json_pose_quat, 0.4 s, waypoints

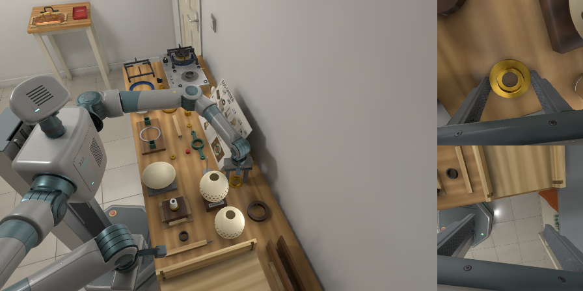R 409 -428 324, 0 0 -100, 0 -100 0, 128. L 713 118 13, 0 0 -100, -100 -10 0, 74. Base. Camera 619 -641 1166, 0 65 -76, 100 2 2
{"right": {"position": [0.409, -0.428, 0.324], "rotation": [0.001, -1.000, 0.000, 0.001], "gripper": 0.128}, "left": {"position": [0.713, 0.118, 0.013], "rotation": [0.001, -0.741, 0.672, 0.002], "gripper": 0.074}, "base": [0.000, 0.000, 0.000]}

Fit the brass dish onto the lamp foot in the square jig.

{"right": {"position": [0.409, -0.429, 0.324]}, "left": {"position": [0.712, 0.117, 0.055], "rotation": [-0.001, -0.706, 0.708, 0.001], "gripper": 0.067}, "base": [0.000, -0.001, -0.001]}
